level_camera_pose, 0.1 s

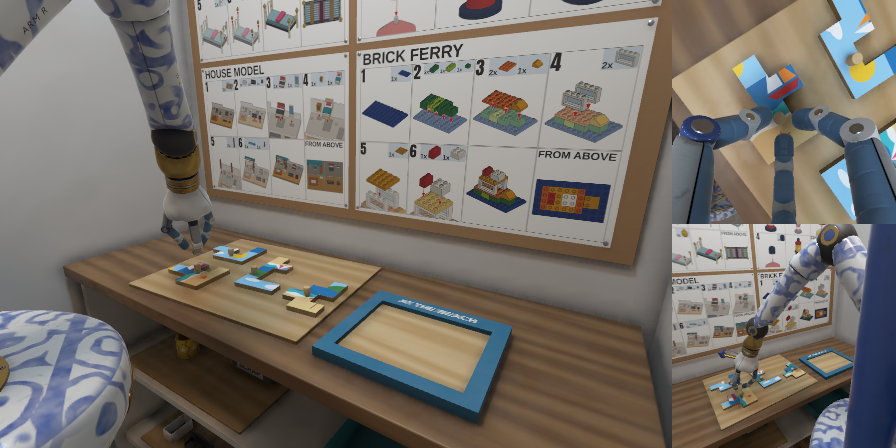R -305 266 760, -10 93 36, 99 10 1, 19, tips 0 -20 146, 14 8 145, -14 8 145. Base. Camera 350, 0 28 96, 100 1 0
R424566440490593536599510501019t500500500i500500500m500500500 B500500500

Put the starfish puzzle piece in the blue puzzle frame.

R424566440490593536599510501025t500500501i504502501m496502501
